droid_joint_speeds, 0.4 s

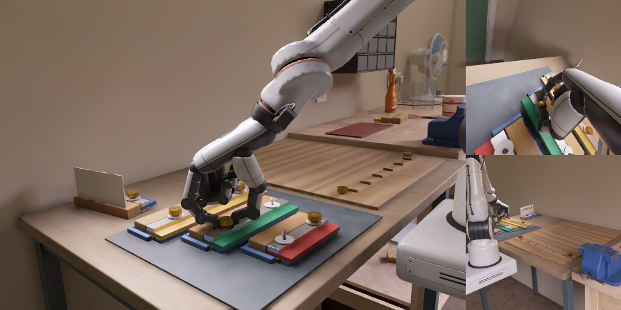R joints -54 1 127 -48 27 52, 416 403 34, 0 -1 -100, 87 50 -1, 5, tips 17 47 155, 32 83 157, 9 63 99, -14 58 88, -31 58 79. Torso joints 435. Camera -38 858 317, 67 -71 -24, -73 -68 -4

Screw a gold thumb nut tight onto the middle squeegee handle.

[0.00, 0.00, 0.00, 0.00, 0.00, 0.00, 0.97, 0.004, -0.020, 0.005, -0.011, 0.020, 0.007, 0.000, 0.000, 0.000, 0.000, 0.000, 0.000, 0.000, 0.000, 0.000, 0.000]
